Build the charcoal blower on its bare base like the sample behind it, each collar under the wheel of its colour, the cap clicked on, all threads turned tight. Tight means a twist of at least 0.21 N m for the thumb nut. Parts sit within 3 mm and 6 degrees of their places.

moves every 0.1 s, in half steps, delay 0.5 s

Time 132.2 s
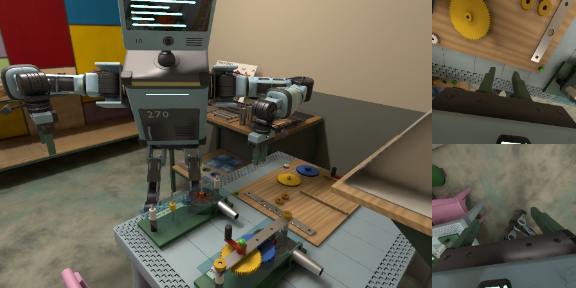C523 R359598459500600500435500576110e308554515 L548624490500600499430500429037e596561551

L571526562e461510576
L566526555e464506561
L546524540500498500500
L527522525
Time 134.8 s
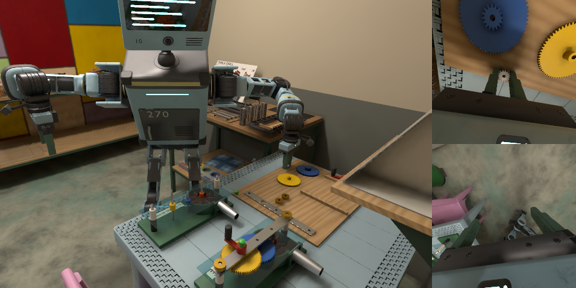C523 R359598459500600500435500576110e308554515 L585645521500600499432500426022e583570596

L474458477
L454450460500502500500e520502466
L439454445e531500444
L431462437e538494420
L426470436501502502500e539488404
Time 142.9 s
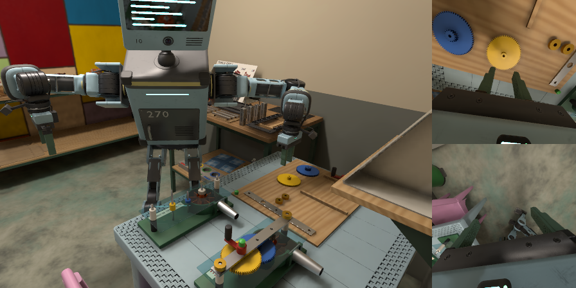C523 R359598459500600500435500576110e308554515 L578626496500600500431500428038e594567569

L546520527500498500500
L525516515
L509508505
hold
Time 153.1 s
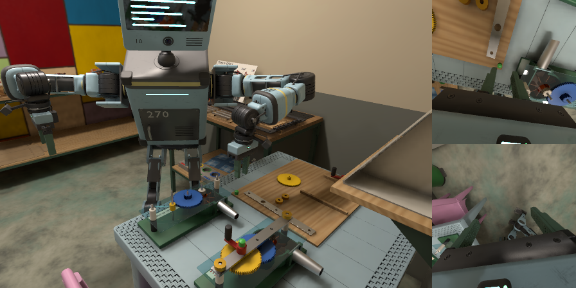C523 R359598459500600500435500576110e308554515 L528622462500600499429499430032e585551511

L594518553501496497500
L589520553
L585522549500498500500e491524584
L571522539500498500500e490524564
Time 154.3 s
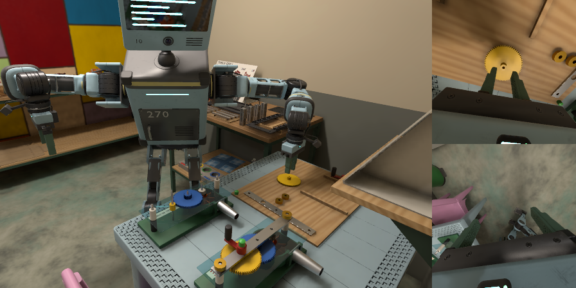C523 R359598459500600500435500576110e308554515 L579634492500600499432499426032e594566567

L499522498
L499532498
L500534500
L500528500
L500516500
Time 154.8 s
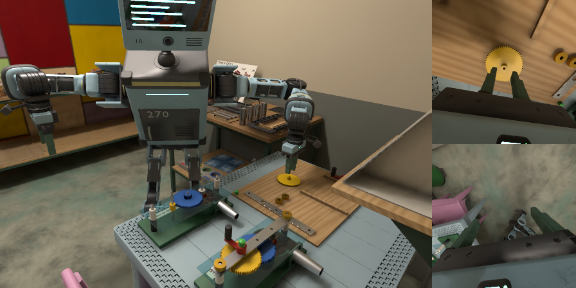C523 R359598459500600500435500576110e308554515 L580634492500600499432499426032e594566567

hold
hold
L500500500
hold
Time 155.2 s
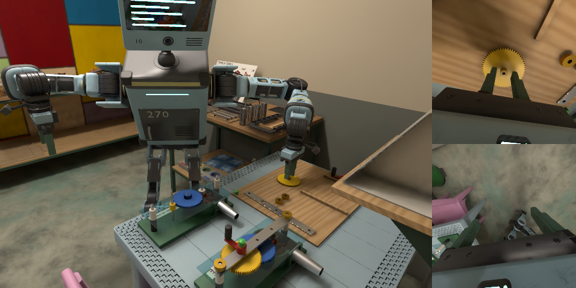C523 R359598459500600500435500576110e308554515 L580641492500600499432499426032e595566565

L500500500500500500477
hold
hold
hold
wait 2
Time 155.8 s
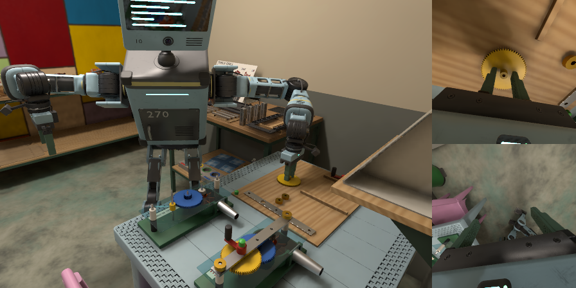C523 R359598459500600500435500576110e308554515 L580643492500600499432499426032e595566564

L500486500
L496470497
L479450488
L459438475
L440440462502502499500
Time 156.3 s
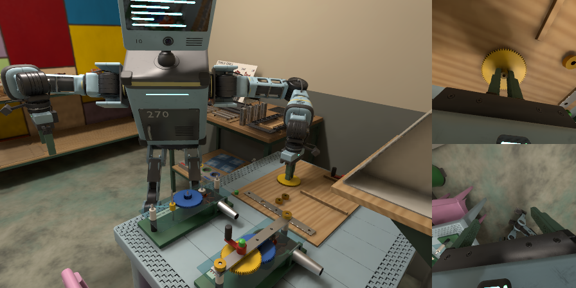C523 R359598459500600500435500576110e308554515 L580643492500600499432499426015e595566565

L425452453
L416462449500502500500
L413470446
Re501500502 L411474447e490466399
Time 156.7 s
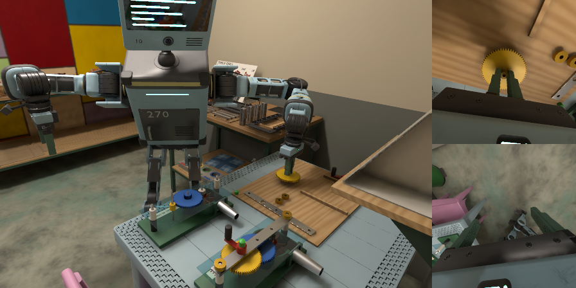C523 R359598459500600500435500576110e308554515 L577635490500600499433499426015e595565565

L413476446500502500500e483464398
L412476444e473460396
L411478447501502502500
L413476446
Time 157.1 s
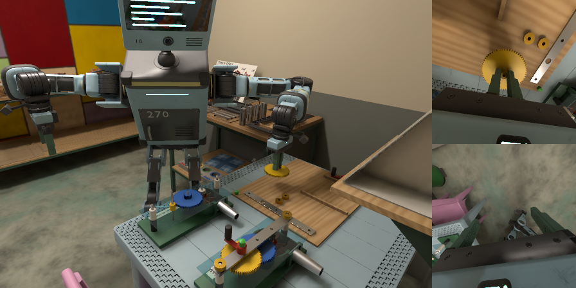C523 R359598459500600500435500576110e308554515 L560625480500600499431500427015e596561550

L413478446498502501500
L412478444498504501500
L413478446e440474415
L413478446e433476419
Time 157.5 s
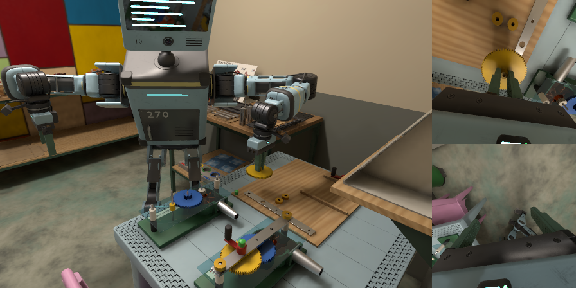C523 R359598459500600500435500576110e308555515 L541619468501600500431500428015e592554528

L413478446500502500500e429482423
L412478449e428484432
L413476446498502501500e425484438
L413478446498502501500e420488443
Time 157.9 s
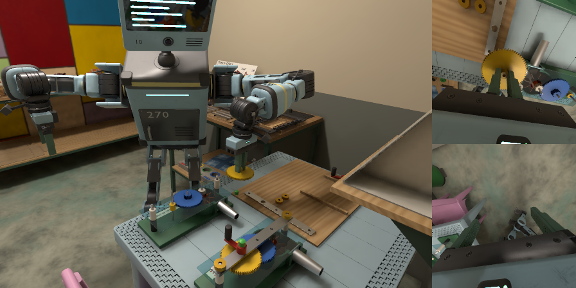C523 R359598459500600500435500576110e308555515 L521615456500600499429500429015e582548507

L413480446e415492447
L413482446500502500500e411494451
L411486447e409500457
L414498448498502501500e410506463
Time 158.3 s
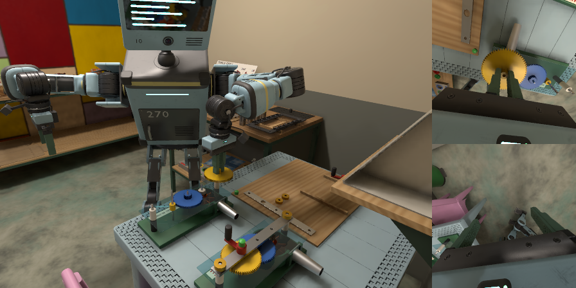C523 R359598459500600500435500576110e308554515 L502610445500600500428500430015e567543490

L425512453498502501500
L452522467498502501500
L477524484
L493516494
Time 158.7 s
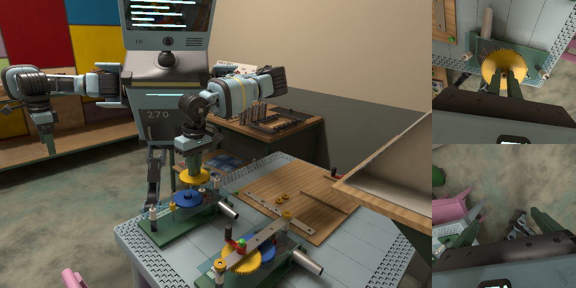C523 R359598459500600500435500576110e308555515 L483605433500600500427500431015e548541478

hold
hold
hold
hold
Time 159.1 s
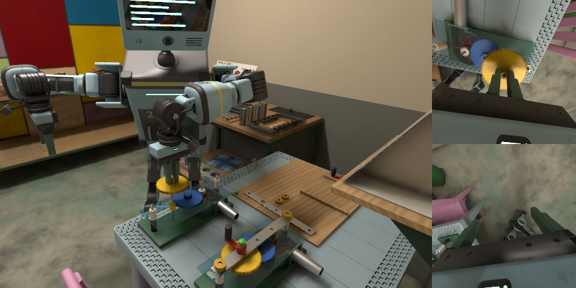C523 R359598459500600500435500576110e308554515 L469608424500600500427500432015e531544471

L503504501
L503510501
L501510502
L500508500
L500508500
L500510500
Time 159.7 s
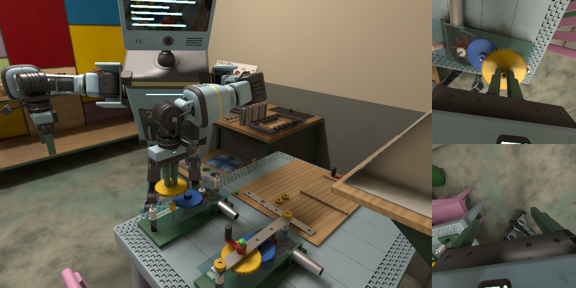C523 R359598459500600500435500576110e308554515 L468610424500600499427499432015e529546471

L501508502
L500508500
hold
L500502500
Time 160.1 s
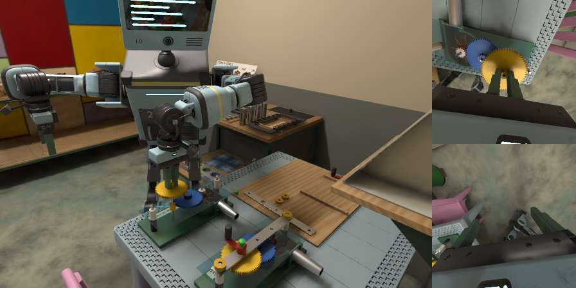C523 R359598459500600500435500576110e308554515 L469611424500600499427499432015e530547471

hold
hold
L500510500
L500522500
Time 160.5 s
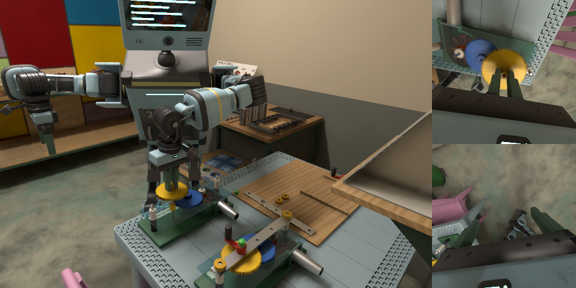C523 R359598459500600500435500576110e308554515 L469613424499600499427499432015e530548471

L500536500
L500540500e496514497
L500534500
L500522500
L500514500
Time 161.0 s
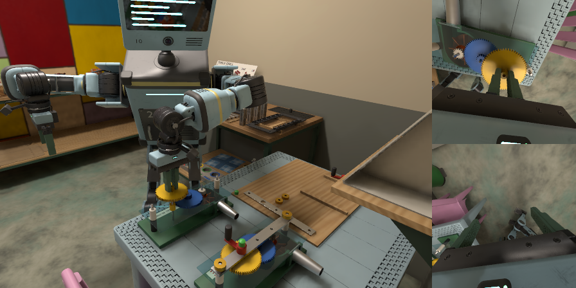C523 R359598459500600500435500576110e308554515 L469614424500600499427499432015e530548470

L500508500
hold
hold
L500500500500500500528
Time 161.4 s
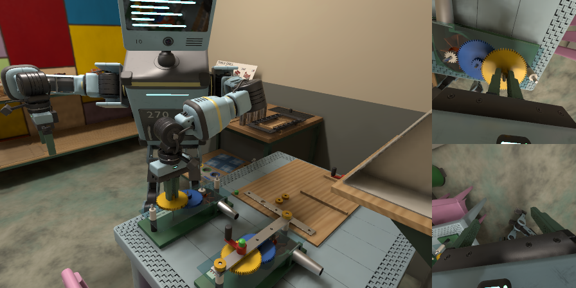C523 R359598459500600500435500576110e308555515 L469622424500600499427499432015e529552470

L500496500
L500484500
L503468501
L520446504
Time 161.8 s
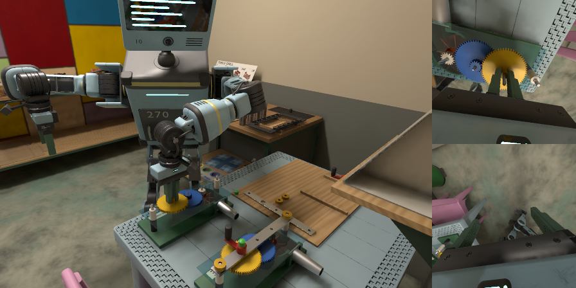C523 R359598459500600500435500576110e308555515 L469624424500600499427499432015e529553470

L539436508500502500500
L570458513e564472523
L597492519502502499500e581484531
L607514521e588500536
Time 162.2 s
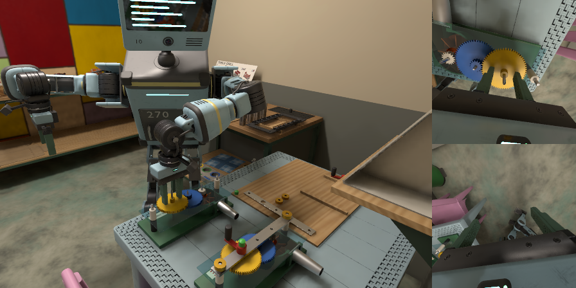C523 R359598459500600500435500576110e308555515 L469623424500600499427499432043e529552470

L607526521e585508540
L604532520500502500500
L604532520
L604534520502502499500
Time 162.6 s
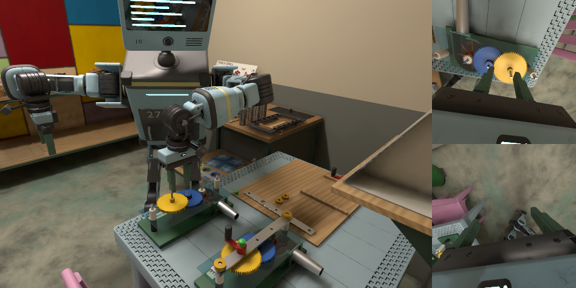C523 R359598459500600500435500576110e308555515 L477612426500600499426499433043e538546473

L604534520e562514548
L604534520500502500500e560514553
L605532521e557516555
L602534520500502500500e550514554
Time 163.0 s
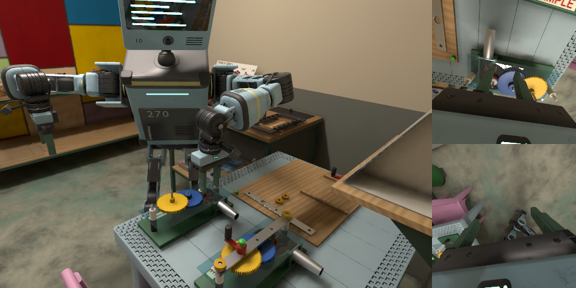C523 R359598459500600500435500576110e308554515 L501617430500600499425499434043e557548482

L602536519
L599538518
L590538517499502498500
L566532513
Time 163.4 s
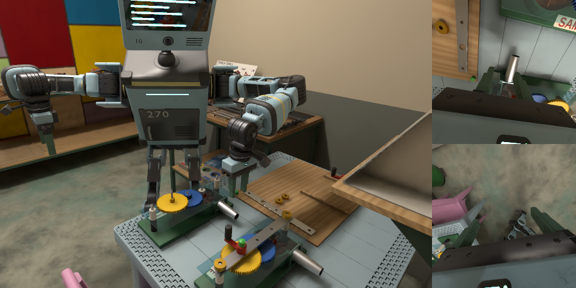C523 R359598459500600500435500576110e308555515 L523624435500600500424499435043e571552493

L539524508
L517514503
hold
hold
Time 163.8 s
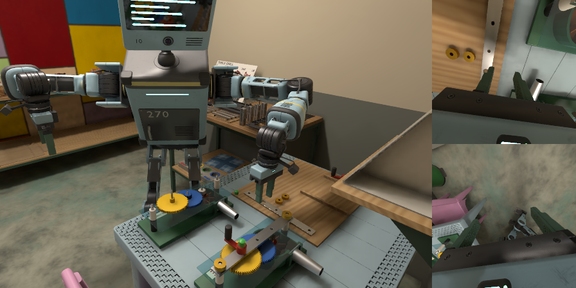C523 R359598459500600500435500576110e308554515 L546632439499600500424499435043e581556504

hold
hold
L499510498
L499520498501500502500
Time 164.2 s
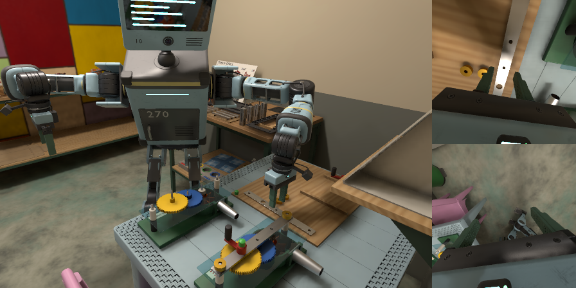C523 R359598459500600500435500576110e308554515 L556637441500600499423500436043e584559509

L500522500
L500520500
L500520500e496502491
Re500500500 L500520500
L499514498
L499510498
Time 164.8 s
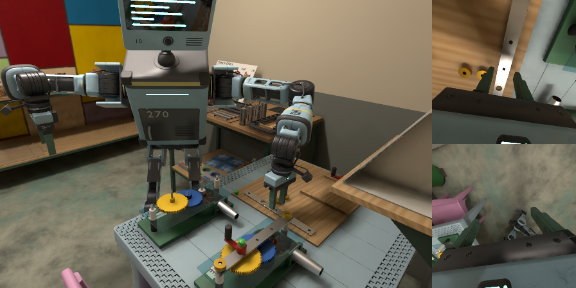C523 R359598459500600500435500576110e308554515 L556639441500600499423500436043e584559508

hold
hold
L500502500500500500477
hold
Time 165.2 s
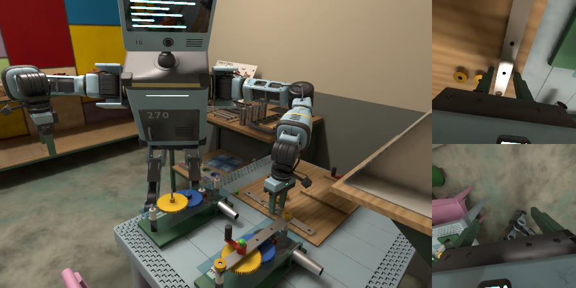C523 R359598459500600500435500576110e308555515 L556644441500600500423499436043e583560507

L500502500
hold
hold
hold
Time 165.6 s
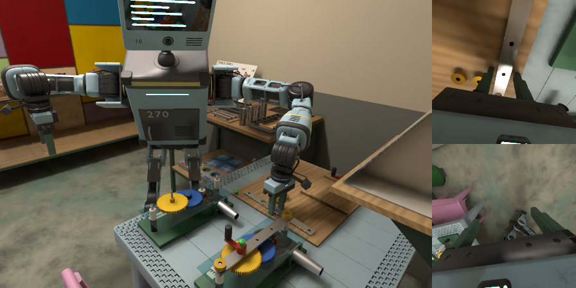C523 R359598459500600500435500576110e308554515 L556645440500600500423499436043e583560506

L500488500
L500468500
L499436498
L496412500500498500500
L479402497500486500500
L455410494500472500500
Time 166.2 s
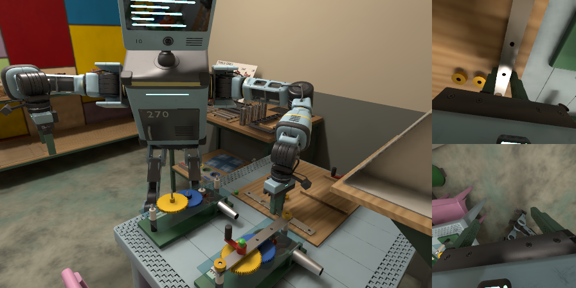C523 R359598459500600500435500576110e308554515 L556645441500600500423500436028e583560506

L430430493502460499500e479464474
L414446492502450499500
L408458492502446499500
L408466492500444500500
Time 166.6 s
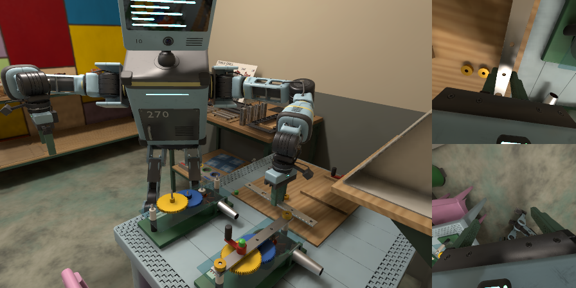C523 R359598459500600500435500576110e308554515 L555633441500600500423499436028e584557509

L408472492500444500500
L408474492500444500500e455474455
L408476492500444500500e450474455
L408476492500444500500e446476455
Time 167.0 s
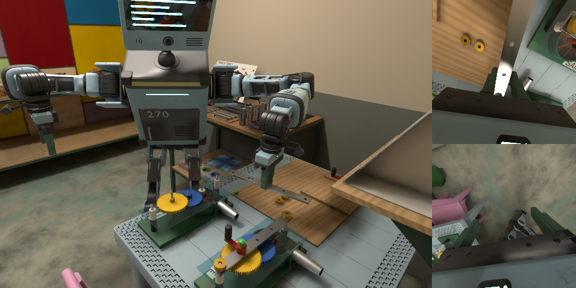C523 R359598459500600500435500576110e308554515 L542618439500600500445500416028e581550504

L410480491500444500500e445480457
L410480491498444501500e442478461
L409486494500444500500e438480463
L410490491500444500500e434486463
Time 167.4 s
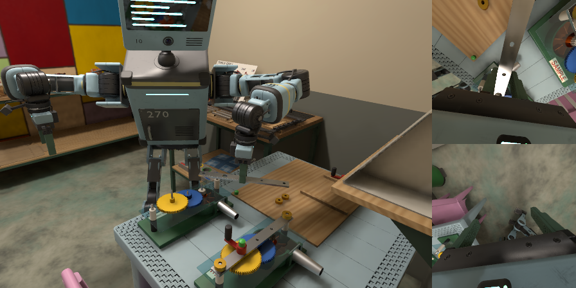C523 R359598459500600500435500576110e308554515 L522612438500600500484500401028e572545495

L413502492500448500500e432494463
L422516494500454500500e439502469
L447524496498468501500e459506479
L474526497498484501500e481512489
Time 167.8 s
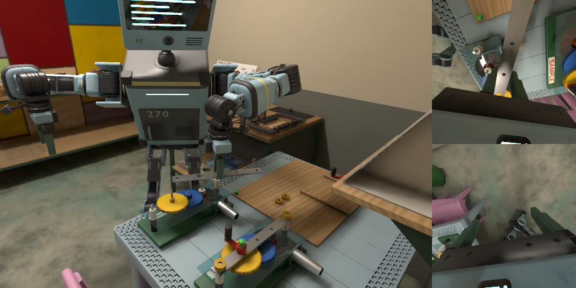C523 R359598459500600500435500576110e308554515 L502607436500600500527500404028e560540485

L495518498e493510494
L500506500e497500499
hold
hold
